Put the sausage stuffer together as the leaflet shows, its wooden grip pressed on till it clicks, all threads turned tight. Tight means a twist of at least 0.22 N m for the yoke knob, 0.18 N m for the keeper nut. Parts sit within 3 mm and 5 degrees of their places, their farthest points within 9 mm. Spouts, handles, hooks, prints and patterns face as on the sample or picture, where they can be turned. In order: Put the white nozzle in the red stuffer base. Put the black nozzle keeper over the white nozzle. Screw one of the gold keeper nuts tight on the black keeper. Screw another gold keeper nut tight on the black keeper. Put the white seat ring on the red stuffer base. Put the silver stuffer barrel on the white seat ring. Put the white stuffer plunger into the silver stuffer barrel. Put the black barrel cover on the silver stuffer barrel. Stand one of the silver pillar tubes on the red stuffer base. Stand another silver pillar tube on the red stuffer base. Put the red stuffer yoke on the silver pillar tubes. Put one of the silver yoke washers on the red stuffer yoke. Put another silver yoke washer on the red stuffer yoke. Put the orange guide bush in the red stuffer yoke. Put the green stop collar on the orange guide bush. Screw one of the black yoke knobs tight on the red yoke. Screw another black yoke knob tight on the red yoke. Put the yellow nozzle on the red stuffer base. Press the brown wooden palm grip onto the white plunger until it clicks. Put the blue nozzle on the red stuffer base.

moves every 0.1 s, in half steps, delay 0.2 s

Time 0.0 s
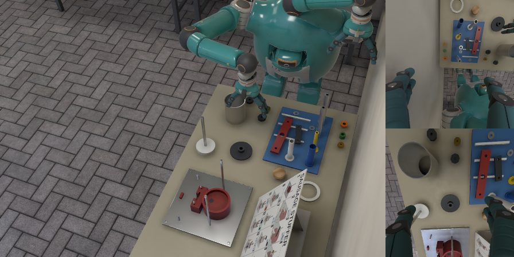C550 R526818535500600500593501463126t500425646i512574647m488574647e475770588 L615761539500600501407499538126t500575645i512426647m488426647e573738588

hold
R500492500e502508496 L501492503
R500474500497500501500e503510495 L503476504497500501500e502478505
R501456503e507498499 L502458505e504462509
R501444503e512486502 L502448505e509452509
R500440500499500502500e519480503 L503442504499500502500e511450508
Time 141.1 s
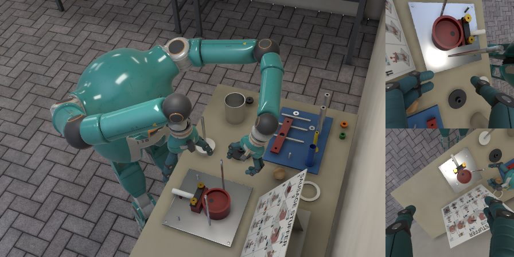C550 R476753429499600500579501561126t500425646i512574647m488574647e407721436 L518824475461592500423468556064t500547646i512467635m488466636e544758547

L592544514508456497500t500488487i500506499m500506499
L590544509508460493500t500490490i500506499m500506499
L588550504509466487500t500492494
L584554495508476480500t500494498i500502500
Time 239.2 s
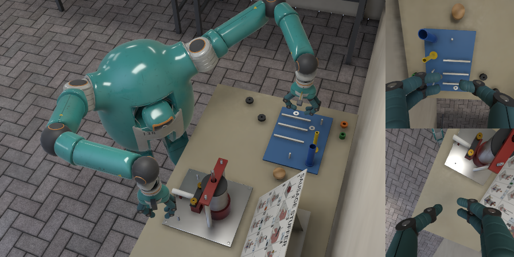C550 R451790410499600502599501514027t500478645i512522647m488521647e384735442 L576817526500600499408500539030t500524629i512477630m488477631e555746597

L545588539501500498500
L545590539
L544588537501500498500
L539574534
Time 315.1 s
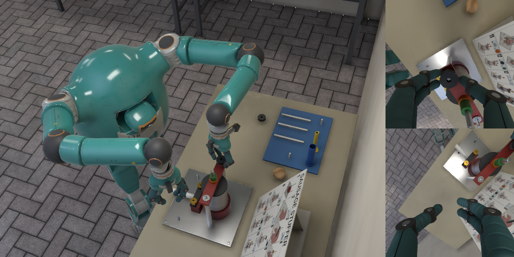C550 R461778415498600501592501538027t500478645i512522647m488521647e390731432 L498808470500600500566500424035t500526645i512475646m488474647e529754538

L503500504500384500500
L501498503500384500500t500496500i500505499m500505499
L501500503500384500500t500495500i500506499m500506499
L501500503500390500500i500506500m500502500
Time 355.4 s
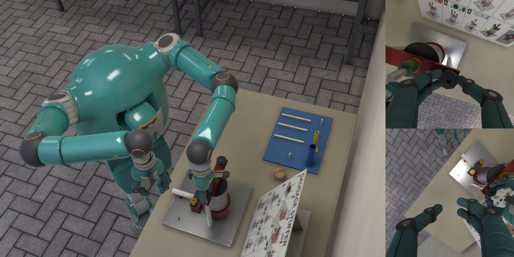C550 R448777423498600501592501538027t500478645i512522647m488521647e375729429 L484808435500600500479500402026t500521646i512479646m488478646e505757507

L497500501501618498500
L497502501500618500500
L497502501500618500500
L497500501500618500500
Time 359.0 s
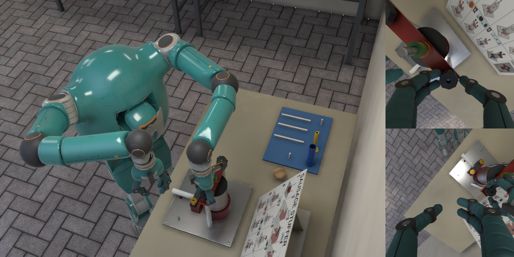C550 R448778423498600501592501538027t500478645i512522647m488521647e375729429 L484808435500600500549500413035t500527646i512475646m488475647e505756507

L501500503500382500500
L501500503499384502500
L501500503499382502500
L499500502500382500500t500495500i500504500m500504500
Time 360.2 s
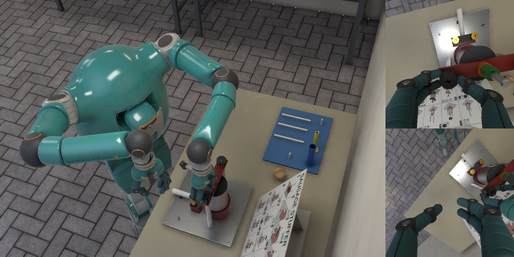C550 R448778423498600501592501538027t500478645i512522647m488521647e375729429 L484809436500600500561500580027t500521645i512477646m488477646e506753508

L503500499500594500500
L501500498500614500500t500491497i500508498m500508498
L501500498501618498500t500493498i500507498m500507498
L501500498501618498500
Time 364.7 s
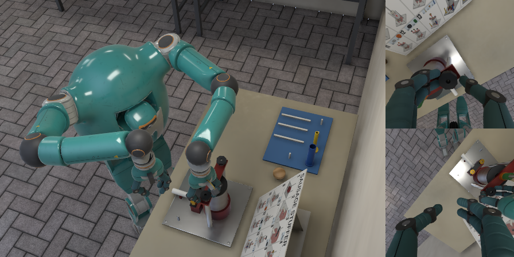C550 R448778423498600501592501538027t500478645i512522647m488521647e375729429 L483809435500600500420500440035t500527646i512474647m488474647e505758506

L503502499500382500500
L502500501500384500500
L502500501498384499500
L504500502498382499500
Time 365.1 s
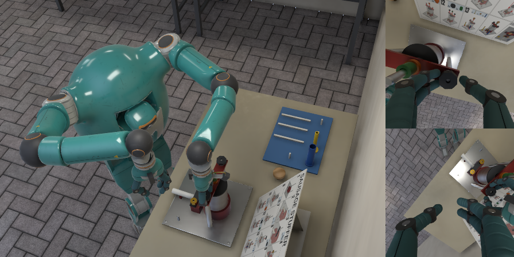C550 R448778423498600501592501538027t500478645i512522647m488521647e375729429 L484809435500600500496500400035t500527646i512474647m488474647e505757507

L504500502499382502500
L501500503499382502500
L501500503500382500500
L499500502500382500500
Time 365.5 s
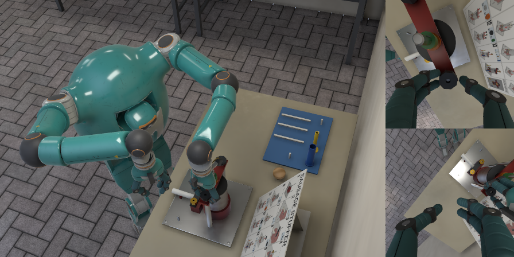C550 R448778423498600501592501538027t500478645i512522647m488521647e375729429 L484809435500600500575500434035t500527646i512474647m488474647e506756507

L499498502499382502500
L499500502497384501500t500495500i500504500m500505500
L499500502500382500500t500494500i500505500m500506500
L498500504500390500500t500494500i500505500m500506500
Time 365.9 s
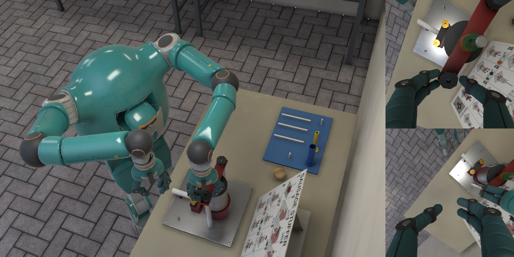C550 R448778423498600501592501538027t500478645i512522647m488521647e375729429 L484809436500600500599500516035t500527646i512474647m488474647e506755508

L499500502500430500500t500499500i500501500m500502499
Lt500495498i500503499m500506498
Lt500490497i500507498m500509497
Lt500487495i500509497m500512496
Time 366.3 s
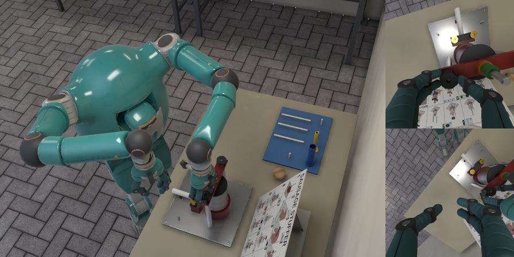C550 R448778423498600501592501538027t500478645i512522647m488521647e375729429 L484809436500600500562500578029t500523646i512477647m488476648e506754508

L500500500500508500500t500488496i500509497
L503500499500548500500i500510497m500512497
L503500499500594500500
L503500499500614500500
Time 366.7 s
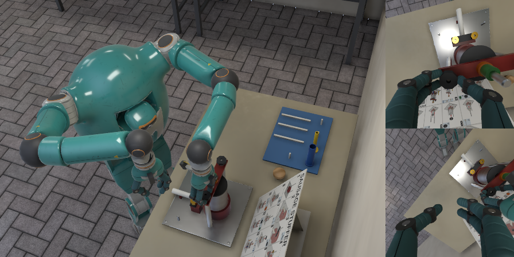C550 R448778423498600501592501538027t500478645i512522647m488521647e375729429 L484809436500600500563500578026t500521645i512478646m488477647e506754508

L501500498501616498500
L502500496501618498500
L502500496500618500500
L501500498500618500500
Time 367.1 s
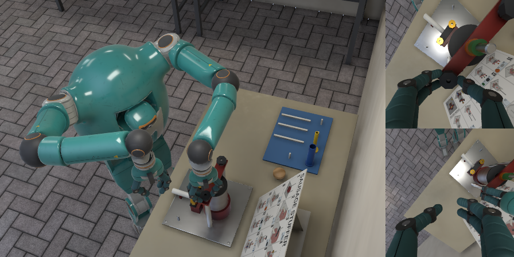C550 R448778423498600501592501538027t500478645i512522647m488521647e375729429 L484809436500600500599500512026t500521645i512478646m488477647e506755508

L501500498501618498500
L499500497501618498500
L499500497501618498500
L499500497501618498500
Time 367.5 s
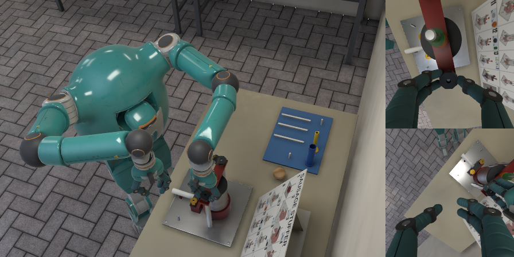C550 R448778423498600501592501538027t500478645i512522647m488521647e375729429 L484809435500600500571500430026t500521645i512478646m488477647e506756507

L499500497500618500500
L498500499500616500500
L498500499500618500500
L498500499501618498500
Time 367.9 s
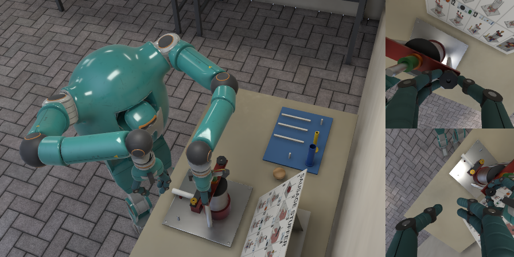C550 R448777423498600501592501538027t500478645i512522647m488521647e375729429 L484809435500600500491500400026t500521645i512478646m488477647e505757507

L498500499501618498500
L497500501500618500500
L497500501500618500500
L497500501500618500500
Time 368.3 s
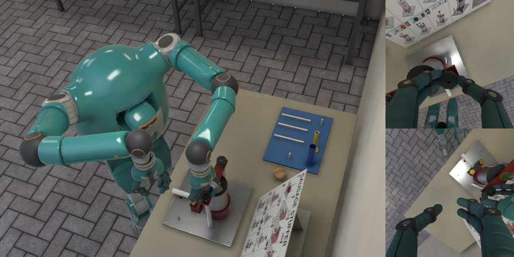C550 R448777423498600501592501538027t500478645i512522647m488521647e375729429 L483809435500600500417500444026t500521645i512478646m488477647e505758507

L499500502501618498500
L499500502503618499500
L499500502502618501500
L499500502500618500500
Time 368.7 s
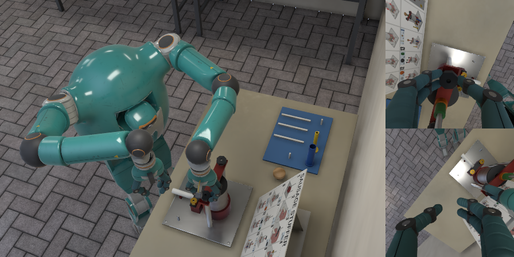C550 R448778423498600501592501538027t500478645i512522647m488521647e375729429 L483809436500600499404500529026t500521645i512478646m488477647e506759507

L501500503500618500500t500491497i500507498m500509497
L502500501502618501500t500497499i500502499m500503499
L502500501503610499500t500501500i500499500m500499500
L500500500501568498500t500502500i500498500m500498500
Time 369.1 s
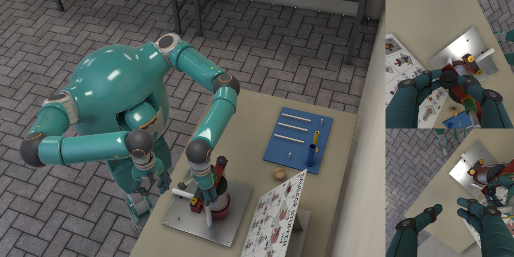C550 R448778423498600501592501538027t500478645i512522647m488521647e375729429 L483809436500600499462500593026t500521645i512478646m488477647e506759507

L500500500500526500500t500503500i500497500m500497500
Lt500503500i500497500m500497500
Li500499500m500498500
L500500500500490500500t500502500m500500499
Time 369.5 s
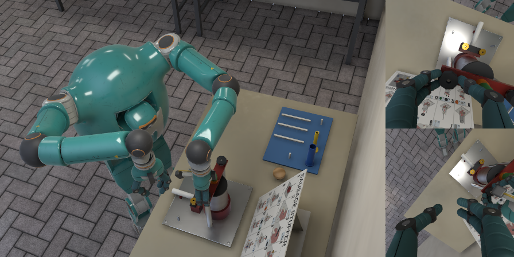C550 R448778423498600501592501538027t500478645i512522647m488521647e375729429 L483809436500600500515500599031t500524646i512476647m488475647e506760507

L500500500500450500500
L498500499498406499500
L496500498498386499500
L498500499499384502500
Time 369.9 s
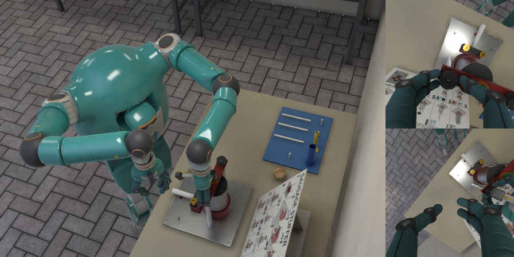C550 R448778423498600501592501538027t500478645i512522647m488521647e375729429 L484809436500600500499500600035t500526646i512475647m488474647e506760507

L498500499499382502500
L499500497500382500500
L499500497500384500500
L499500497498384499500
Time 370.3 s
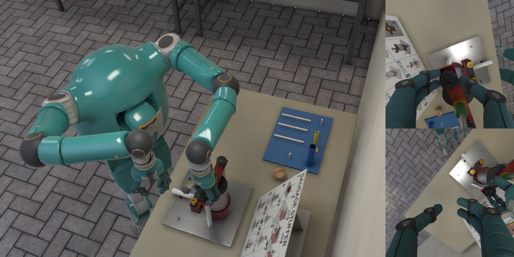C550 R448778423498600501592501538027t500478645i512522647m488521647e375729429 L483809436500600500423500563035t500527646i512475647m488474646e506759507

L502500496498382499500
L502500496497382501500m500501500
L501500498499382502500
L503500499500382500500
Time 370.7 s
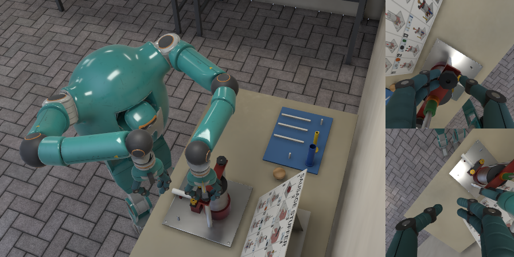C550 R448778423498600501592501538027t500478645i512522647m488521647e375729429 L483809435500600500402500480035t500527646i512475647m488474646e505758506

L503500499500384500500
L501500498499384502500
L502500501497382501500
L504500502498382499500
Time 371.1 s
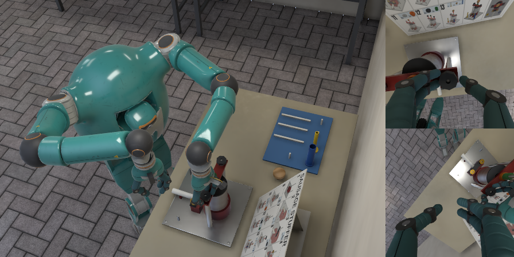C550 R448778423498600501592501538027t500478645i512522647m488521647e375729429 L484809435500600500454500411035t500527646i512475647m488474646e505758506

L502500501500382500500
L502500501499382502500
L502500501499382502500
L504500502500382500500
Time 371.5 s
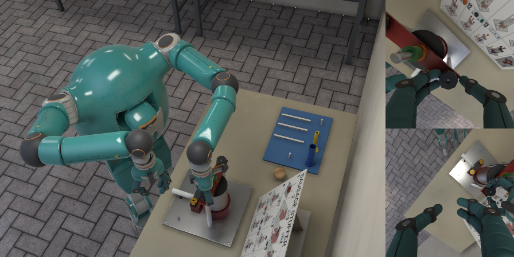C550 R448778423498600501592501538027t500478645i512522647m488521647e375729429 L484809435500600500540500408035t500527646i512475647m488474646e505757507

L501500503500382500500
L501498503499382502500
L501498503499382502500
L498500504500382500500t500495500m500504500
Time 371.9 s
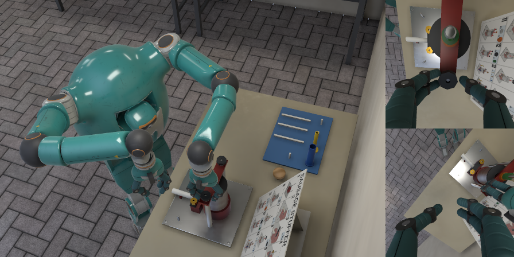C550 R448778423498600501592501538027t500478645i512522647m488521647e375729429 L484809436500600500596500473035t500527646i512475647m488474646e506756507

L496500503500382500500
L497500501499392502500t500495500m500505500
L500500500500432500500m500499500
L500502500500476500500t500495498i500504499m500503499
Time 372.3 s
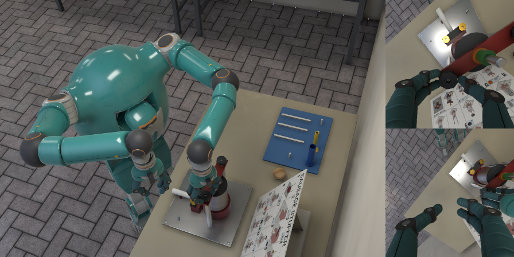C550 R448778423498600501592501538027t500478645i512522647m488521647e375729429 L484809436500600500582500558031t500523646i512475647m488476647e506754508

Lt500492497i500506498m500506498
L499500502t500495498i500504499m500504499
Lt500495498i500504499m500504499
L500500500500508500500t500493498i500506499m500505499
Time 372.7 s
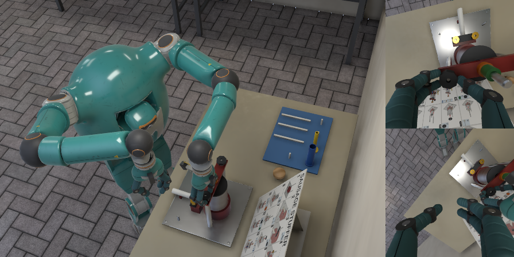C550 R448778423498600501592501538027t500478645i512522647m488521647e375729429 L484809436500600500560500580028t500521645i512476646m488478646e506754508

L500500500500548500500t500491497i500507498m500506498
L500500500501594498500
L501500498501614498500t500490497i500508498m500507498
L501500498503618499500t500489496i500509498m500508498
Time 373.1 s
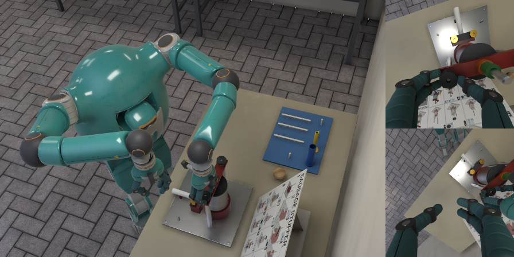C550 R448778423498600501592501538027t500478645i512522647m488521647e375729429 L484809436500600499572501570027t500521645i512476646m488478646e506754508

L501500498500618500500
L501500498500618500500
L500500500501618498500
L498500499501618498500
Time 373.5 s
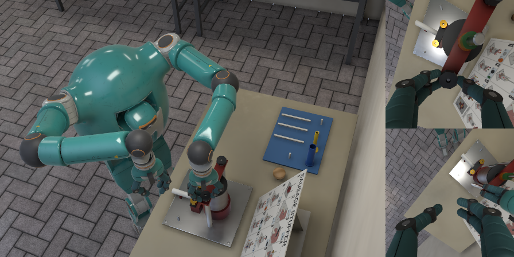C550 R448778423498600501592501538027t500478645i512522647m488521647e375729429 L484809436499600500599501490026t500521645i512476646m488478646e506756507

L500500500501618498500
L500500500501618498500
L500500500501618498500
L500500500500618500500
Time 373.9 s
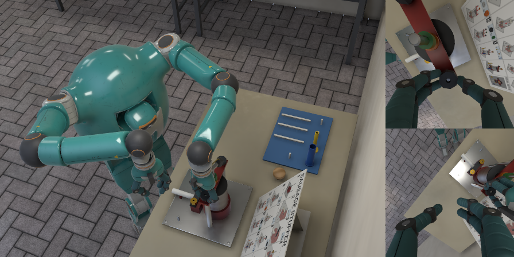C550 R448778423498600501592501538027t500478645i512522647m488521647e375729429 L484809435500600500555500416026t500521645i512476646m488478646e505757507

L500500500500618500500
L500500500501618498500
L500500500501618498500
L500500500500616500500
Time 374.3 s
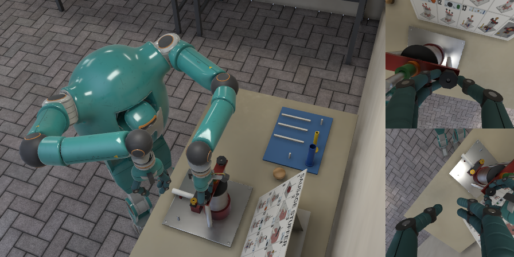C550 R448778423498600501592501538027t500478645i512522647m488521647e375729429 L483809435499600500469500405026t500521645i512476646m488478646e505758507

L500500500500618500500
L500500500500618500500
L500500500500618500500
L500500500500618500500
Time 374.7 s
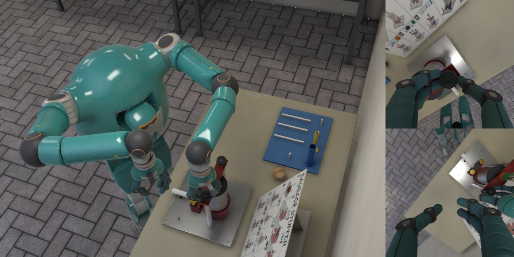C550 R448777423498600501592501538027t500478645i512522647m488521647e375729429 L483809436500600500407500464026t500520645i512476646m488478646e505759507

L500500500500618500500
L500500500500618500500
L500500500500618500500
L500500500500620500500t500492497i500507498m500506498
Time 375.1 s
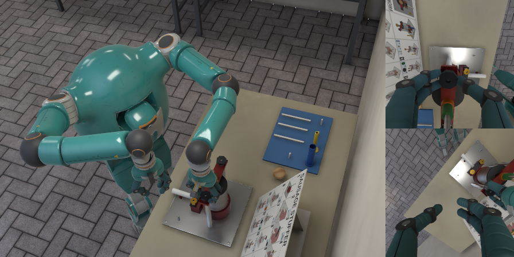C550 R448778423498600501592501538027t500478645i512522647m488521647e375729429 L483809436500600500413500550026t500520645i512476646m488478646e506759507

L500500500500618500500t500497499i500502499m500502499
L500500500500610500500t500501500i500499500m500499500
L498500499500570500500t500502500i500498500m500498500
Lt500502500i500498500m500498500
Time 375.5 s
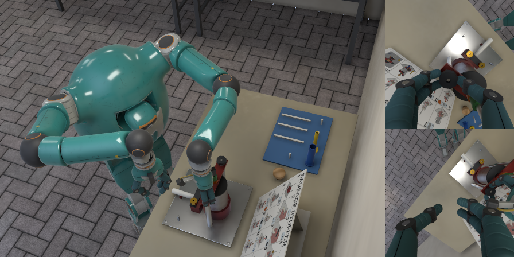C550 R448778423498600501592501538027t500478645i512522647m488521647e375729429 L484809436500600500484500599027t500521645i512476646m488478646e507760507

L498500499
Lt500501500i500501500m500499500
L500500500500492500500
L498500499500452500500
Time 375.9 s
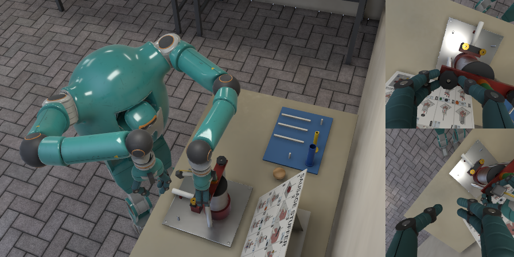C550 R448778423498600501592501538027t500478645i512522647m488521647e375729429 L484809436499600500514501599032t500523645i512473646m488476646e507760507

L498500499500408500500
L498500499500386500500t500501500
L498500499500382500500
L499500497500382500500t500501500
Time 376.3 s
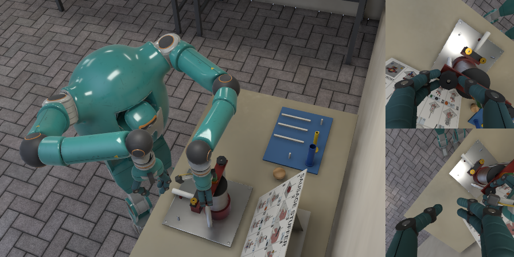C550 R448778423498600501592501538027t500478645i512522647m488521647e375729429 L483809436500600500479500598032t500524645i512475646m488475646e506760507

L499500497498384499500
L499500497498384499500t500501500
L499500497499382502500
L499500497499382502500
